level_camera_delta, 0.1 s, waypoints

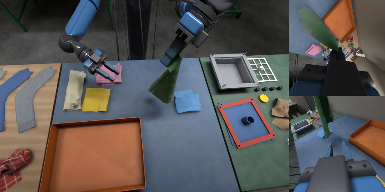R -106 506 308, 82 34 -45, -48 -1 -88, 32. L 83 310 246, -50 77 -40, -51 -63 -59, 6. Base. Camera 704, 5 92 39, 100 -6 0

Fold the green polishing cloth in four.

R500499500500500501500 L499501500499501499498 B500500500
